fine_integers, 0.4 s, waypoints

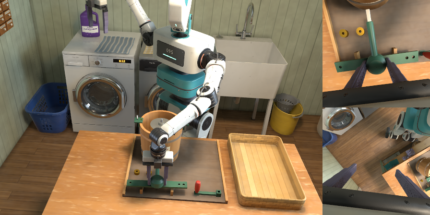R 345 -374 530, 0 0 -100, 0 100 0, 128. L 608 380 72, 0 1 -100, -69 72 1, 60. Base. Camera 1353 1078 1139, -61 -57 -55, -70 71 4
34492,-37385,53024,-3,-31390,16,12800,60826,38019,7227,11717,-29133,-105,5985,0,0,0

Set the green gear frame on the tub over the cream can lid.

34319,-37482,53043,-2,-31406,2,12800,60797,37932,16652,18870,-25172,-9,4969,-3,7,3
